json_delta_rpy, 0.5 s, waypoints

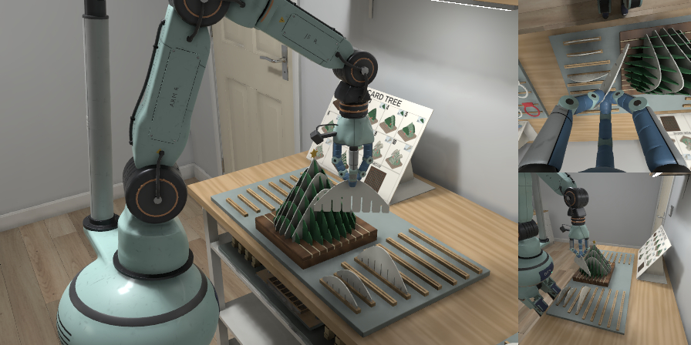R 388 -109 250, -2 -4 -100, 60 80 -4, 0, tips 0 -9 147, 5 5 146, -5 5 146. Base. Camera -313 -957 797, 43 79 -43, 86 -50 -5

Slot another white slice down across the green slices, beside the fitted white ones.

{"arm": {"position": {"x": 7.7, "y": 55.2, "z": 11.7}, "rotation": {"roll": -0.5, "pitch": 0.9, "yaw": 21.1}, "thumb": {"thumb_x": 0.0, "thumb_y": 9.2, "thumb_z": -4.8}, "index": {"index_x": -9.5, "index_y": -7.0, "index_z": -6.5}, "middle": {"middle_x": 10.1, "middle_y": -7.9, "middle_z": -6.8}}, "base": {"forward": -0.2, "left": -0.3, "turn_left": 0.0}}
